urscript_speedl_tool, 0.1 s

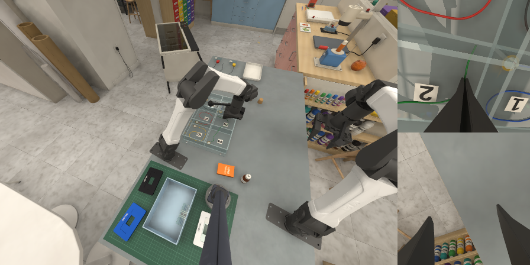R 528 515 276, -4 100 -2, -85 -3 52, 75. L 150 615 502, 2 99 10, 32 -10 94, 2. Camera 632, 0 84 54, 100 0 0

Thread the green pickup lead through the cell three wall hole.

speedl(in_tool([0.000, 0.000, 0.000, 0.00, 0.00, 0.00]), a=5) # right
rq_move(0) # right
speedl(in_tool([-0.023, -0.004, -0.099, 0.05, 0.03, -0.12]), a=5) # left
rq_move(253) # left
